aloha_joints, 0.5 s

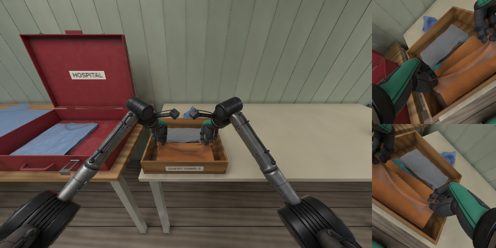R joints 51 15 -28 97 26 -99 26, 572 -88 115, -14 5 -99, 98 15 -13, 0, tips 17 43 123, 27 55 125, 3 57 125, -13 50 121, -27 53 109. L joints 54 22 -33 98 33 -96 31, 572 101 115, -14 -5 -99, -98 14 13, 1, tips 14 -43 123, 16 -61 126, 4 -58 125, -13 -51 122, -28 -54 110. Torso joints 221. Base. Head 0 25. Camera 161 0 489, 83 0 -56, 0 -100 0
[0.949, 0.377, -0.582, 1.711, 0.576, -1.671, 0.535, 0.01, 0.014, -0.043, 0.123, 0.016, -0.061, 0.126, 0.004, -0.058, 0.125, -0.013, -0.051, 0.122, -0.028, -0.054, 0.110, 0.895, 0.255, -0.490, 1.701, 0.455, -1.722, 0.453, 0.00, 0.017, 0.043, 0.123, 0.027, 0.055, 0.125, 0.003, 0.057, 0.125, -0.013, 0.050, 0.121, -0.027, 0.053, 0.109, 0.221, 0.000, 0.000, 0.000, 0.002, 0.439]

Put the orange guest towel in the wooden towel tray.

[1.075, 0.270, -0.612, 1.349, 0.602, -1.622, 0.434, 0.00, 0.020, -0.074, 0.105, 0.020, -0.036, 0.116, 0.005, -0.047, 0.120, -0.013, -0.051, 0.122, -0.028, -0.054, 0.110, 1.065, 0.218, -0.584, 1.337, 0.554, -1.639, 0.410, 0.00, 0.020, 0.076, 0.104, 0.019, 0.036, 0.116, 0.005, 0.046, 0.119, -0.013, 0.050, 0.121, -0.027, 0.053, 0.109, 0.221, 0.000, 0.000, 0.000, 0.002, 0.440]
